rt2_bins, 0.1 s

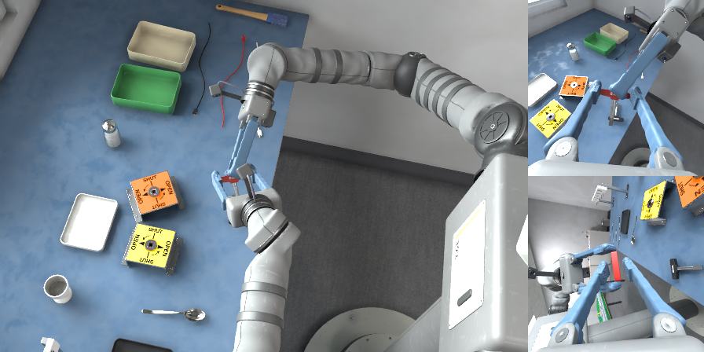R 536 -195 198, 10 94 -33, 24 -35 -90, 28. L 534 -179 208, 42 -71 -57, -88 -47 -6, 58. Camera 425 415 1368, 4 -46 -88, -98 -18 6

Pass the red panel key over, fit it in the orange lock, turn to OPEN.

0 128 128 128 128 128 128 197 128 128 128 128 128 128 155
